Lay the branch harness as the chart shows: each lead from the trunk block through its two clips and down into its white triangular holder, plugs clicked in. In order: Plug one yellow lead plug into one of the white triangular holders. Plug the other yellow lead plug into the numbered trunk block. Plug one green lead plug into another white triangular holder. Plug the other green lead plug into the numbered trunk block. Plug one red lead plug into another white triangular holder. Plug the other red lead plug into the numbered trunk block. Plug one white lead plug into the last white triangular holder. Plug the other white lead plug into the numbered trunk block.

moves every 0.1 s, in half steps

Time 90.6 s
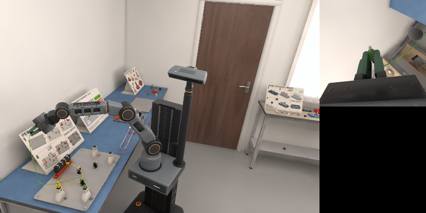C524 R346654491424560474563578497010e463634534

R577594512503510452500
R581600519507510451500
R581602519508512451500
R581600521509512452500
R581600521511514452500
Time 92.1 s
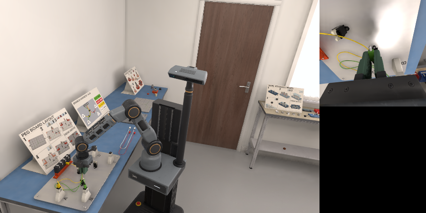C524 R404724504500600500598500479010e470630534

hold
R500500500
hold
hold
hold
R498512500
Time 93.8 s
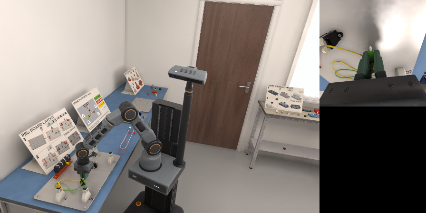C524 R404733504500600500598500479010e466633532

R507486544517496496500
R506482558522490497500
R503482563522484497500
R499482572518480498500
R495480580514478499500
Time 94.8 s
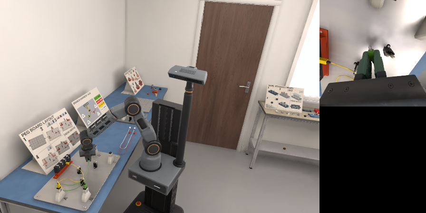C524 R401726536495598521597499526010e471628542

R462494480493432498500
R459496467493430496500
R460498462492430494500
R460500462490432492500
R460500462489434488500
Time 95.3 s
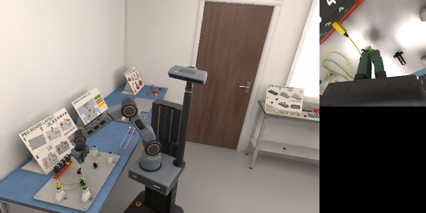C524 R390725528491599508558499582010e466631541

R463502466490436486500
R468504469490442486500
R478506477493458489500
R486504485496474493500
R494502493499486496500
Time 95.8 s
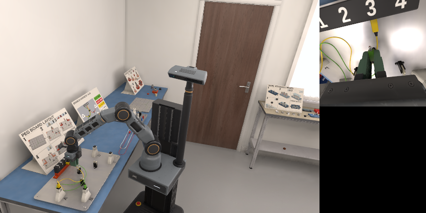C524 R383726522499600500523500597010e457637539

R498500499500496498500
hold
R500500500
R502502500
R502510500
R500520502
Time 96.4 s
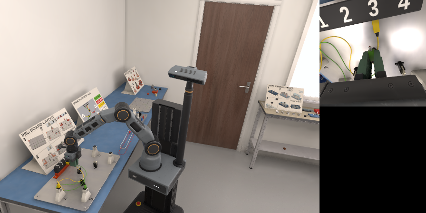C524 R383726521500600500521500598010e456637539

R500526502
R500524502
R500522500
R502520500
R502514500
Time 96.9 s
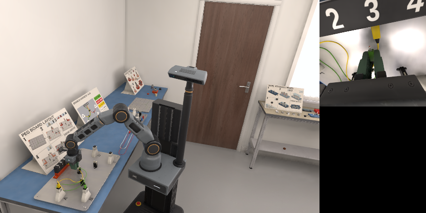C524 R383733522500600500521500598010e454639538

hold
hold
hold
R493488496501500504500
R484478494502498508500
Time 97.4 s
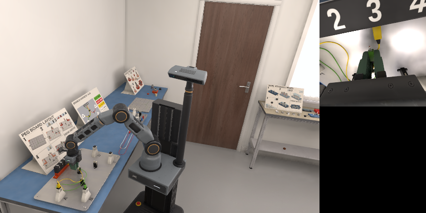C524 R382732521498600501521500598010e454639538

R478486487
R479504482
R481520480
R484526477499500502500
R481520464
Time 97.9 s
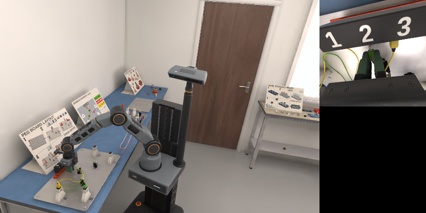C524 R377735516496600501521500598010e451642536

R475508448
R475498448
R482494461500500500500
R497488495
R510484522
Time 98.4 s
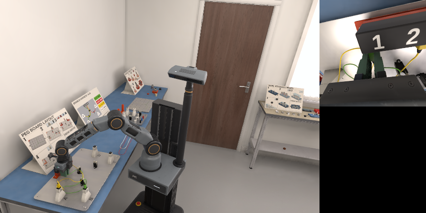C524 R374733508496600501521500598010e448647531

R503480528
R492482516
R483490508
R481496505
R481500505
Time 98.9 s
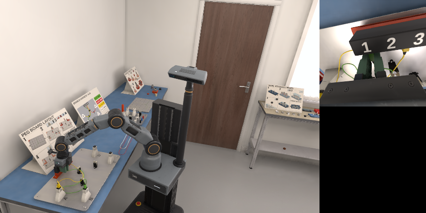C524 R371730512496600501521500598010e448646534

R480500503
R476498504
R474500504
R478500503
hold
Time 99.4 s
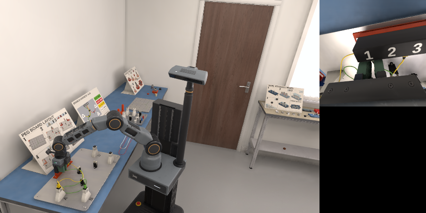C524 R368730512497600501521500598010e445649533

hold
R494500499
R501500498
hold
R502498500
R501498498
hold
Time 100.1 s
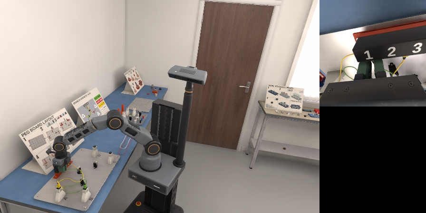C524 R368731512496600501521500598010e446648534

R503498497500500500514
hold
hold
hold
hold
hold
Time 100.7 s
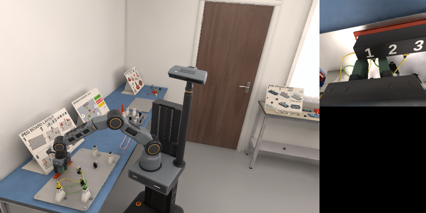C524 R369730512496600501521500598024e446648533

R499500502
hold
hold
hold
R496468501
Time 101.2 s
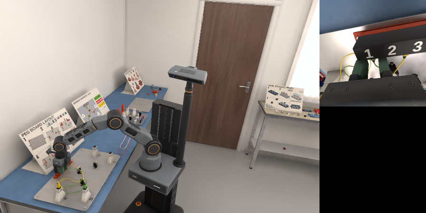C524 R369730512496600501521500598024e446648534

R490436502
R493416512499504504500
R498412527497508513500
R523418560491516529500
R544430588486524543500
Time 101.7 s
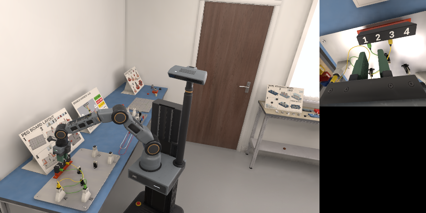C524 R369711519486599498526506596024e456638539

R559440605484530543500
R562450610484532537500
R565464612488532528500
R566474611492532516500
R569484613495532505500
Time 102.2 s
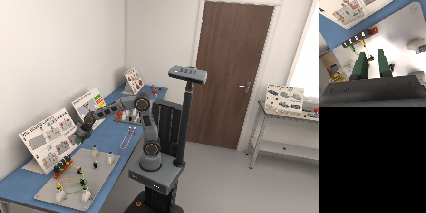C524 R384699545456590495545527585024e487622550

R567492613498532499500
R569496613499532494500
R569500613502532491500
R569502615503534489500
R569504615505534488500
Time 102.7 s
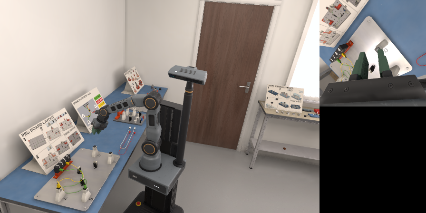C524 R405697577458591508570527566024e501621551

R571504614505534488500
R571504612506534490500
R571504612506534490500
R571504612508534492500
R573506612511536493500
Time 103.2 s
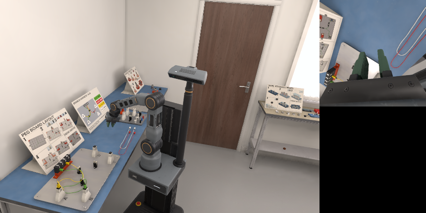C524 R422698604468592521587519545024e504621550

R578512608511538493500
R583522601513538493500
R588534590517540494500
R593554568523542492500
R592572547526542489500
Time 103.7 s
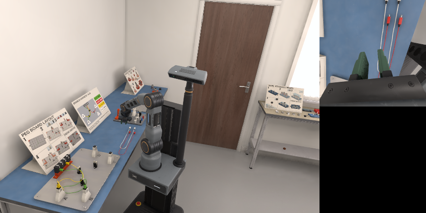C524 R447706631486589544599511510024e502621552

R577580537526538487500
R559580537524534488500
R541574539522530488500
R525562543519526487500
R511542534514518490500
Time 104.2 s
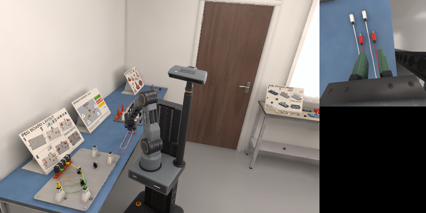C524 R461724640507580560599503484024e491623566

R503520520507508494500
hold
hold
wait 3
R498502500
hold
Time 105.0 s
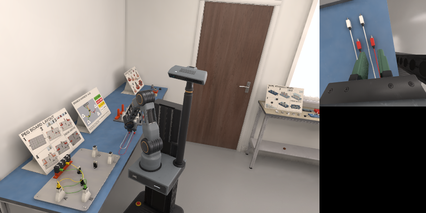C524 R462728644514577563598500479024e488624569

hold
hold
R507514527
R511530555
R512538559
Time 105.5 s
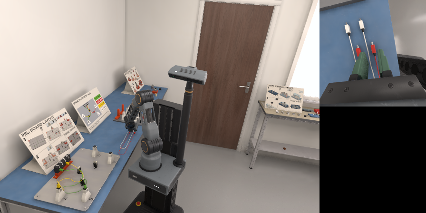C524 R464732651514577562598500478024e486626575

R511538545500498500500
R507536527
R503534514
R501520504
R500506500
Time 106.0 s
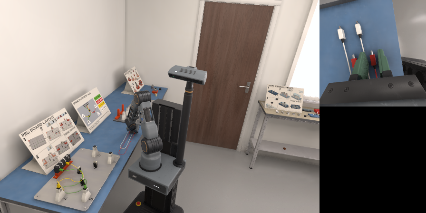C524 R465740656513577563598500479024e483631584

hold
hold
R500500500500500500476
hold
hold
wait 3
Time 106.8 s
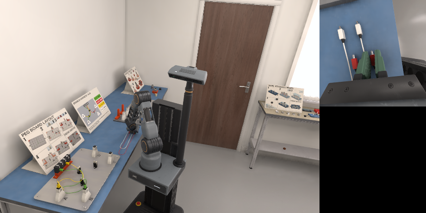C524 R465740656513577563598500479011e483631584

hold
hold
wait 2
R500466500
R497428497500500502500
R486398487496498507500
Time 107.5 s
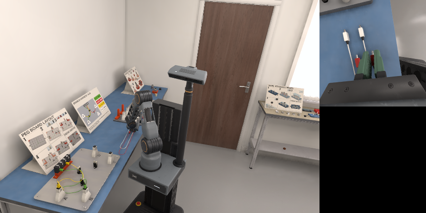C524 R465733656513577563598500479010e486628579

R471390476489496513500
R456396461484492520500
R444408450480490526500
R436414442476488529500
R430416435475488531500
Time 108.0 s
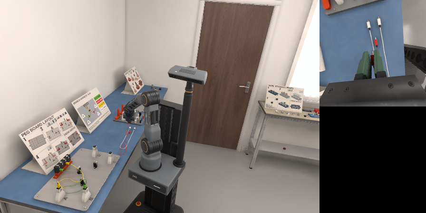C524 R453706645494585551598516485010e498621559

R426424425474490529500
R422436416474490527500
R420458408472490521500
R420478400471492515500
R424498393463494507500
